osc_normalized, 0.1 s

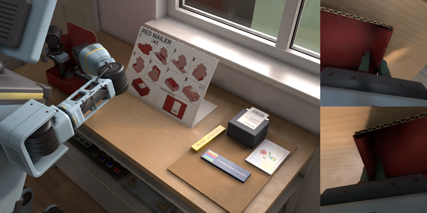R 558 1 15, 6 -2 -100, 11 99 -1, 9. L 582 219 33, 7 12 -99, 11 99 13, 20. Base. Camera -374 -970 1009, 65 41 -64, 54 -84 0

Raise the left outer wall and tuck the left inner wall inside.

[0.000, 0.000, 0.000, 0.000, 0.000, 0.000, 0.85, -0.003, 0.002, 0.003, 0.014, -0.004, 0.003, 0.82, 0.000, 0.000, 0.000]
